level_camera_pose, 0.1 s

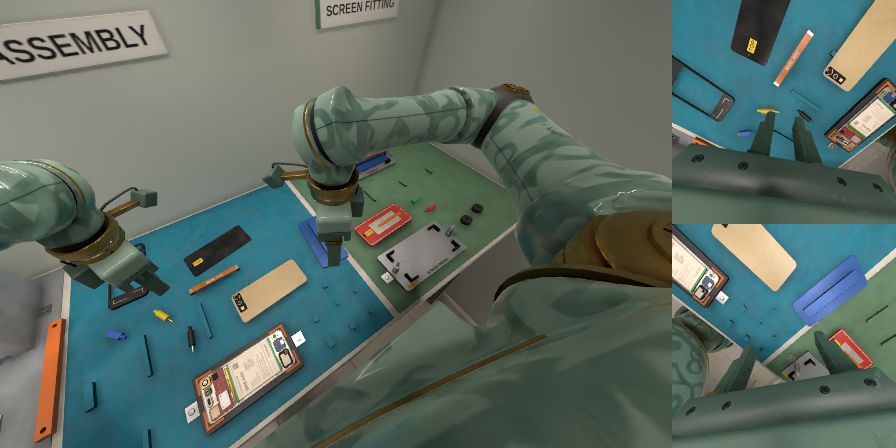R -6 344 242, -1 100 1, -5 -1 100, 80. L -320 380 172, 0 100 0, 84 0 -54, 25. Base. Camera 1328, 0 78 63, 100 0 0
R499586310499600501495499600080 L420595293500600500584500446025 B500500500

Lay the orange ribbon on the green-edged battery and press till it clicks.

R508584323500600501509499600080 L426605303500600501570501429025
